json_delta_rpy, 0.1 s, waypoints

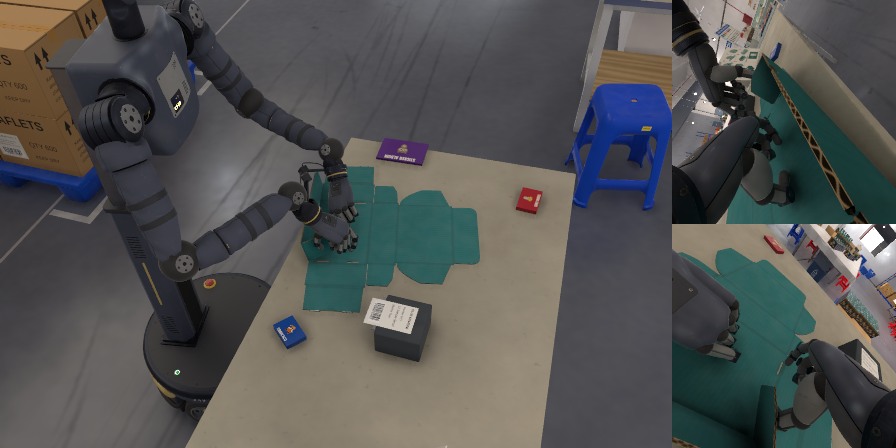R 494 -111 50, -6 0 -100, 100 3 -6, 43, tips 14 7 120, 15 87 120, 6 43 74, -10 40 66, -21 39 60. L 508 21 1, 39 -13 -91, 4 99 -13, 24, tips 11 -20 105, 17 -75 108, 6 -43 74, -10 -40 66, -22 -39 60. Base. Camera 734 -1204 1264, -15 69 -71, 99 14 -7

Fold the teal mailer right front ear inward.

{"right": {"position": {"x": -3.6, "y": 20.8, "z": -7.4}, "rotation": {"roll": 0.0, "pitch": 1.8, "yaw": -0.1}, "grip": 0.44, "thumb": {"thumb_x": 1.1, "thumb_y": 0.1, "thumb_z": 0.0}, "middle": {"middle_x": 0.0, "middle_y": 0.0, "middle_z": 0.1}, "ring": {"ring_x": -0.2, "ring_y": -0.8, "ring_z": 0.2}, "little": {"little_x": 0.0, "little_y": 0.0, "little_z": -0.3}}, "left": {"position": {"x": -1.5, "y": 5.4, "z": -21.4}, "rotation": {"roll": -1.1, "pitch": 1.1, "yaw": -0.5}, "grip": 0.33, "thumb": {"thumb_x": 7.0, "thumb_y": 9.8, "thumb_z": 0.8}, "index": {"index_x": -0.1, "index_y": -0.4, "index_z": -0.4}, "middle": {"middle_x": -0.2, "middle_y": 0.0, "middle_z": 0.1}, "ring": {"ring_x": -0.2, "ring_y": -0.2, "ring_z": 0.4}, "little": {"little_x": 0.7, "little_y": 0.0, "little_z": -0.9}}, "base": {"forward": 0.1, "left": 0.0, "turn_left": 0.0}}
